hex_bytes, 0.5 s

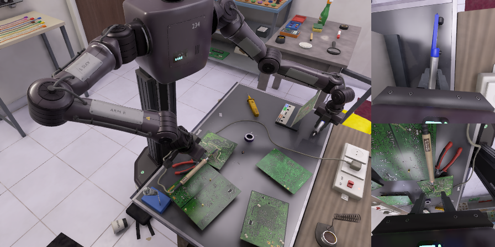R 49 711 573, 37 83 41, -74 0 68, 40. L 659 822 825, -4 99 10, 74 10 -67, 18. Base. Camera 847, 0 70 72, 100 0 0

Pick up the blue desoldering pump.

800800800800800800A3B7F381F34773B8177F1FFF800800800
